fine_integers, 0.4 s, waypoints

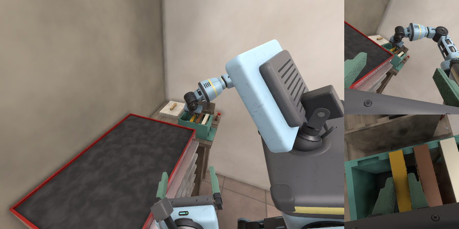R 515 -512 923, -5 -53 -85, -100 9 0, 22. L 402 171 1183, 22 -97 -7, -93 -23 28, 110. Base. Camera 352 419 1523, 28 -80 -53, -95 -33 -2
51473,-51157,92334,18057,-19828,5232,2176,40162,17098,118319,15265,-8995,11348,11000,0,0,0

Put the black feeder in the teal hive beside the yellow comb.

51476,-51162,92479,18057,-19832,5234,3676,40180,17088,118315,15266,-8994,11345,11000,1,1,0
